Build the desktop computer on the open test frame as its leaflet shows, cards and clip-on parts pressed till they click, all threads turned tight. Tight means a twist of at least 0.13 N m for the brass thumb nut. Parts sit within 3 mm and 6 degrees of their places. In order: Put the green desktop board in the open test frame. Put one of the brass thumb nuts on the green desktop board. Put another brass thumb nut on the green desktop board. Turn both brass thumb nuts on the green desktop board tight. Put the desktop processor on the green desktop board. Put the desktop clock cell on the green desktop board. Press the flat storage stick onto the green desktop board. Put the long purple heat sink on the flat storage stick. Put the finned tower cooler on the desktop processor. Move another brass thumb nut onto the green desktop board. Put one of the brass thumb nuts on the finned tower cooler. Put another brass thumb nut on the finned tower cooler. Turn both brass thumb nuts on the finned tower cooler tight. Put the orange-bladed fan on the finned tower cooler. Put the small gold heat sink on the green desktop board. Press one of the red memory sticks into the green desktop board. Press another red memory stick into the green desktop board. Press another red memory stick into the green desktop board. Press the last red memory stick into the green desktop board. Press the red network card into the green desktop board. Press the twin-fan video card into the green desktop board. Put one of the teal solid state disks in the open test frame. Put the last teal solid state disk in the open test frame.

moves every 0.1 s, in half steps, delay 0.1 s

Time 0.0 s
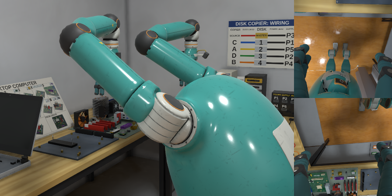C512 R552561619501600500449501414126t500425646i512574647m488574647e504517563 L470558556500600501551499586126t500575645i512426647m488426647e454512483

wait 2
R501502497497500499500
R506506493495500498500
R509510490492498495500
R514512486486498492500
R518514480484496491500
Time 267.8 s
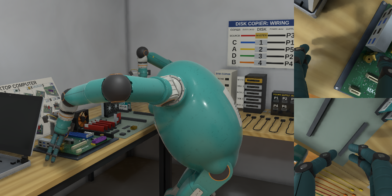C512 R496595739500600501480499598022t500480645i512519646m488519646e552570774 L410622569466593514503486599126t500576645i512426647m488426646e479550507

hold
L500504500
hold
L500502500
L500502500t500499500
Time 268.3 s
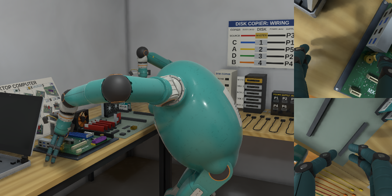C512 R496595739500600501480499598022t500480645i512519646m488519646e552570774 L410623569466593514503486599126t500576645i512426647m488426646e479550507

L500504500
hold
Lt500499501
L502502499
hold
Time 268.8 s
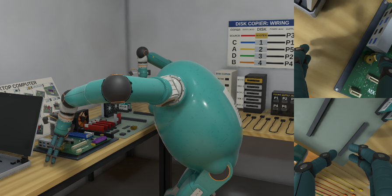C512 R496595739500600501480499598022t500480645i512519646m488519646e552570774 L410623569466593515503486599126t500576645i512426647m488426646e479550507

L500502500
L500502500499500498500
L501504502t500498501
L503504503
L505502502
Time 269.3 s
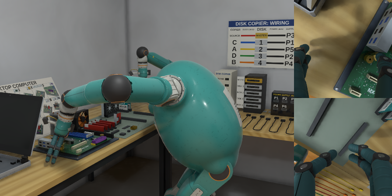C512 R496595739500600501480499598022t500480645i512519646m488519646e552570774 L411623569466593515503485599126t500575646i512426647m488426646e479550507

L505502502
L505504502
L507504502
L507504502
L508502503
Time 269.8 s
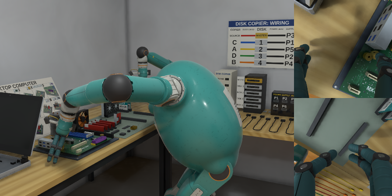C512 R496595739500600501480499598022t500480645i512519646m488519646e552570774 L412623570466593515503485599126t500575646i512426647m488426646e480550507

L508502503t500498500
L506504504
L505504502
L507502502
L507500502
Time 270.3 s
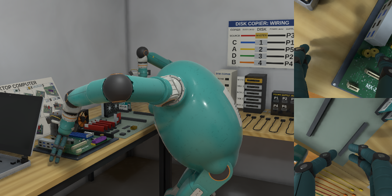C512 R496595739500600501480499598022t500480645i512519646m488519646e552570774 L414623571466593515503485599126t500575645i512426647m488426646e480550507

L505500502
L505500502t500500501
L506498504t500501500
L506498504
L505498502
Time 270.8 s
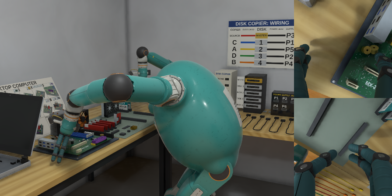C512 R496595739500600501480499598022t500480645i512519646m488519646e552570774 L416623571467593514503486599126t500575646i512426647m488426646e480549507

L505498502
L505496502
L504490500
L503484501
L500480500
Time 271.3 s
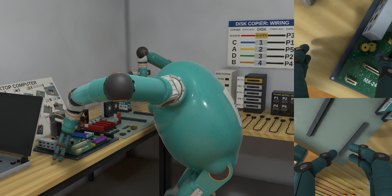C512 R496595739500600501480499598022t500480645i512519646m488519646e552570774 L417621572466593514503486599126t500575645i512426647m488426646e481548506

L497480499
L499488498
L500496500
hold
hold
L489502498
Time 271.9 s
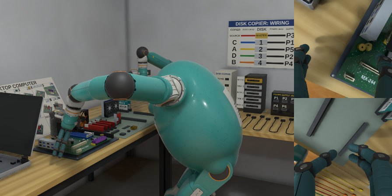C512 R496595739500600501480499598022t500480645i512519646m488519646e552570774 L417618572466593514503486599126t500575645i512426647m488426646e482548506

L479506495
L476510494
L478512493
L483512494
L490512495
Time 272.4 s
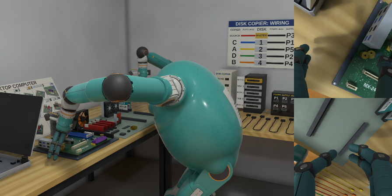C512 R496595739500600501480499598022t500480645i512519646m488519646e552570774 L412621570467593514503486599126t500575645i512426647m488426646e479549507

L494512496
L497510499
L502506499
L505502502
L508502503
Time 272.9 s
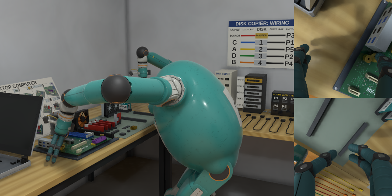C512 R496595739500600501480499598022t500480645i512519646m488519646e552570774 L411623570466593514503486599126t500575645i512426647m488426646e478551507

L508500503
L507500502
L507498502
L508500503
L508500503
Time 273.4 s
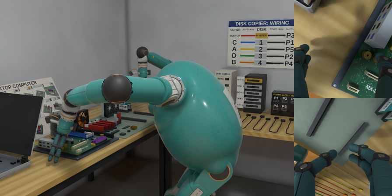C512 R496595739500600501480499598022t500480645i512519646m488519646e552570774 L413623571466593514503486599126t500575645i512426647m488426646e479550507

L505498502
L503496501
L498492501501500502500
L497490499
L497492499
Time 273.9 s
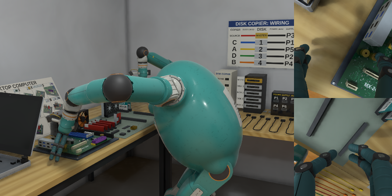C512 R496595739500600501480499598022t500480645i512519646m488519646e552570774 L413622571466593514503486599126t500575645i512426647m488426646e480550507

hold
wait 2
L497502499
L493502498499500498500
L490504497
L490504497
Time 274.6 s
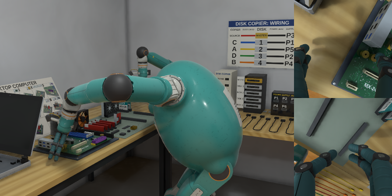C512 R496595739500600501480499598022t500480645i512519646m488519646e552570774 L413621571466593514503486599126t500575645i512426647m488426646e479550507

L492508495
L492508497
L495510498
L497510499e495498504
L500508500
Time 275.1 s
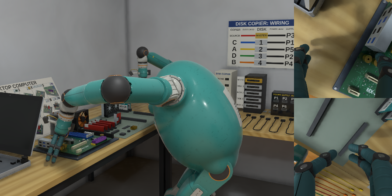C512 R496595739500600501480499598022t500480645i512519646m488519646e552570774 L410623570466593514503486599126t500575645i512426647m488426646e478551507

L503504503
L508502503
L508500503
L507500502
L507500502
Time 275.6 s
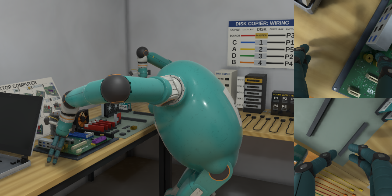C512 R496595739500600501480499598022t500480645i512519646m488519646e552570774 L411624570466593514503486599126t500575645i512426647m488426646e478550508

L510500503
L510500503
L508500503
L508500503
L510500503
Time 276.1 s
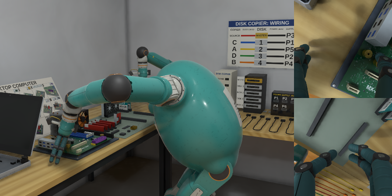C512 R496595739500600501480499598022t500480645i512519646m488519646e552570774 L414624571466593514503486599126t500575645i512426647m488426646e479550507

L508498503
hold
L498496501
L497494497
L497490497
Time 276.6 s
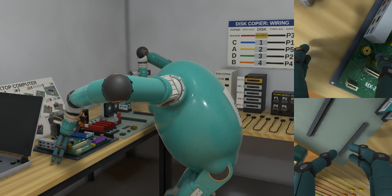C512 R496595739500600501480499598022t500480645i512519646m488519646e552570774 L415624572466593514503486599126t500575645i512426647m488426646e479550507

L497490499
L498492501
L498496501
hold
L500500500
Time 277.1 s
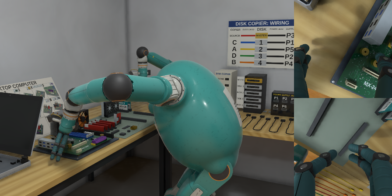C512 R496595739500600501480499598022t500480645i512519646m488519646e552570774 L414622571466593514503486599126t500575645i512426647m488426646e480549507

hold
L506494498499494498500t500492500i500508500m500508500
L513484495499482492500t500488500i500512500m500512500
L519478495501470487500t500489500i500511500m500512500
L520478497503462484500t500492500i500511500m500511500
L517480500504456483500t500493500i500511500m500511500
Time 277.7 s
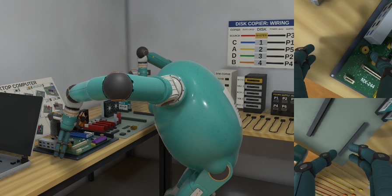C512 R496595739500600501480499598022t500480645i512519646m488519646e552570774 L417619571470595511490486598109t500564646i512437647m488437647e480548507

L512486504505452485500t500494500i500511500m500511500
L507490506506452487500t500494500i500511500m500511500
L505492507506452487500t500494500i500511500m500512500
L505496507507452489500t500493500i500511500m500512500
L503498507507450489500t500492500i500511500m500512500e482500513
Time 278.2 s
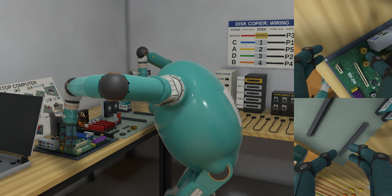C512 R496595739500600501480499598022t500480645i512519646m488519646e552570774 L420615571480598504448486584083t500554646i512454647m488454647e476549509

L500498511507450489500t500491500i500512500m500512500
L500498511507450489500t500491500i500512500m500512500
L500500511505452492500t500491500i500512500m500512500
L499500509505452492500t500490500i500513500m500512500
L499500509505450492500t500488500i500506500m500506500
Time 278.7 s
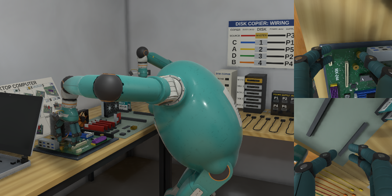C512 R496595739500600501480499598022t500480645i512519646m488519646e552570774 L421615574489599503412489547049t500540646i512473647m488474647e471550513

L500500511505450492500t500488500i500505500m500505500
L499500509503450492500t500487500
L499500509503450492500t500497499i500505499m500504499
L499500509503450492500t500497500i500501500m500501500
L498500507504450494500t500496500
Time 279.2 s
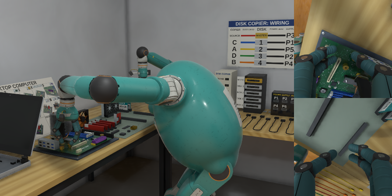C512 R496595739500600501480499598022t500480645i512519646m488519646e552570774 L420615576495600503400495506027t500524646i512480647m488481647e468552515

L498500507504450494500i500499500m500499500e494496507
L500498506504450494500
L500498506505450496500
L500500506505450496500
L500498504505450496500
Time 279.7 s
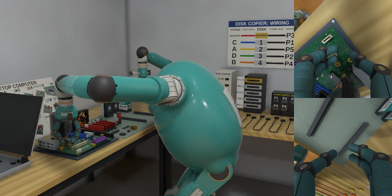C512 R496595739500600501480499598022t500480645i512519646m488519646e552570774 L420615578499600506408501460023t500521646i512480647m488481647e466552516

L500498504505450496500
L500498504505450496500
L500498504507448495500
L500498506507448495500
L499500509509450495500
